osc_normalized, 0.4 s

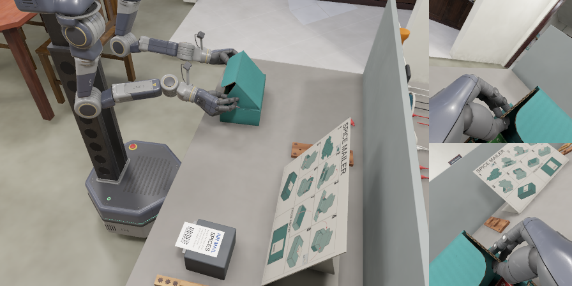R 530 -113 108, 84 48 -27, 50 -86 2, 2, tips 13 36 124, 26 54 127, 5 53 125, -10 43 56, -22 42 51. L 531 109 106, 82 -49 -28, -52 -86 -1, 2, tips 14 -37 124, 24 -55 126, 6 -54 125, -10 -43 56, -22 -42 50. Base. Camera 656 -1137 942, -13 69 -72, 98 18 -1

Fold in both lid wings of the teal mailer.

[-0.022, -0.011, 0.030, -0.011, 0.017, -0.006, 1.00, -0.035, -0.142, 0.051, 0.034, 0.110, 0.042, 0.001, 0.071, 0.033, 0.000, 0.000, 0.000, 0.000, 0.000, 0.000, -0.009, 0.016, 0.026, 0.013, 0.016, -0.012, 1.00, -0.007, 0.046, 0.025, 0.001, -0.023, 0.009, 0.005, -0.033, 0.022, 0.000, 0.000, 0.000, 0.000, 0.000, 0.000, 0.000, 0.000, 0.000]
